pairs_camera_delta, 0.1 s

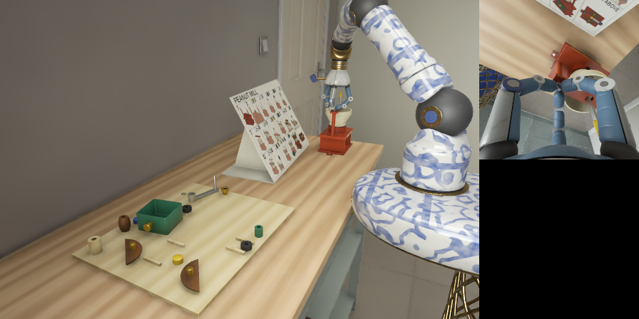R 358 -189 1331, -1 94 34, 49 -29 82, 9, tips 0 -13 132, 11 6 132, -11 6 132. Base. Camera 475, -2 -94 -35

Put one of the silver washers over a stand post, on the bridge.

position x=+0 y=+0 z=+0 rotation rx=-0.3 ry=+0.0 rz=+0.1 grip=-9 thumb thumb_x=+0 thumb_y=+2 thumb_z=-2 index index_x=-4 index_y=-2 index_z=-3 middle middle_x=+4 middle_y=-2 middle_z=-3 | base forward=+0 left=+0 turn_left=+0.0
